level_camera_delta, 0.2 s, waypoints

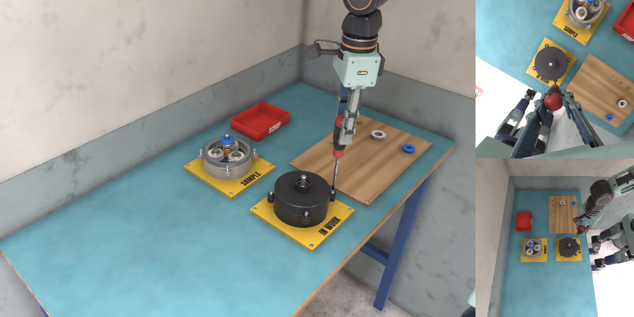R 219 483 740, 0 100 0, -4 0 100, 32. Base. Camera 1583, -1 60 80, 100 1 0

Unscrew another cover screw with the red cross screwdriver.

R499500500500557500468
